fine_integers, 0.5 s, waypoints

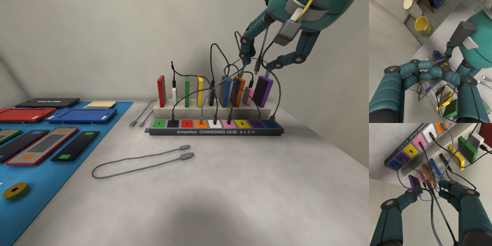R 503 -169 227, 70 -5 -71, 41 84 35, 32, tips 0 -25 146, 12 24 147, -12 24 146. L 516 -180 323, 0 -59 -81, -64 62 -45, 0, tips 0 6 130, 12 -4 131, -12 -3 130. Base. Head 0 33. Camera 197 0 260, 84 0 -54, 0 -100 0
50331,-16884,22707,6802,22729,2184,3206,0,-2527,14563,1152,2379,14680,-1151,2399,14633,51561,-18045,32346,9582,-26370,8585,0,0,594,12973,1151,-413,13065,-1151,-291,13032,0,0,0,-11,5759

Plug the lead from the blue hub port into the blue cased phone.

50755,-16868,22622,6643,22840,2219,2546,0,-2027,14563,1151,1879,14680,-1152,1999,14633,51545,-18021,32384,9581,-26371,8589,0,0,-127,12450,1151,197,12719,-1152,209,12722,-5,-8,-1,-21,5754
